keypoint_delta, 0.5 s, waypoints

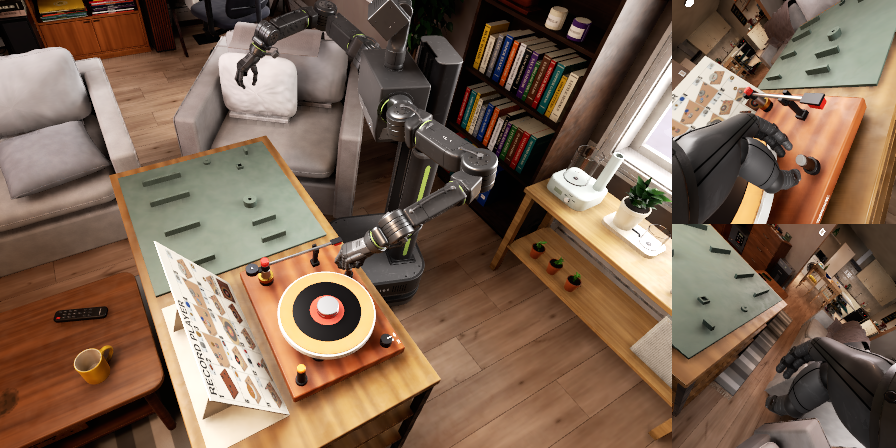R -285 886 1565, 0 100 0, -85 0 -52, 31, tips 13 18 105, 20 61 105, 6 61 106, -8 34 56, -18 32 50. L 101 962 757, 0 100 0, 100 0 -1, 25, tips 13 -21 104, 20 -58 105, 5 -58 105, -8 -34 54, -19 -33 48. Base. Camera 1067, 4 73 69, 100 -6 0

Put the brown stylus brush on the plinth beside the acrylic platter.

R500500501496500496504500500t499501499m500500500r500500499l500500499 L528436399532500516466500488t500517500i500482500m500483500r500501501l501500501 B499499501
